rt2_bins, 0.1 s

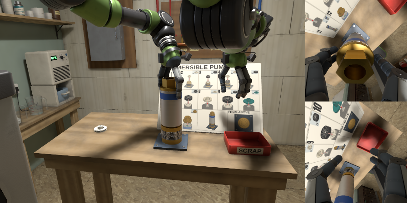R 583 -388 988, 0 0 -100, -85 -53 0, 67, tips 0 -43 145, 12 41 147, -12 41 147. L 529 -173 1002, 0 0 -100, -84 -54 0, 87, tips 0 53 145, 12 -51 147, -12 -51 147. Base. Camera -172 -237 1177, 94 18 -29, 17 -98 -4

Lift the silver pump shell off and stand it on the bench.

0 128 128 128 128 128 128 119 128 128 128 128 128 128 128 128 128 128 128 128 128 128 128 78 128 128 128 128 128 128 128 128 128 128 128 128
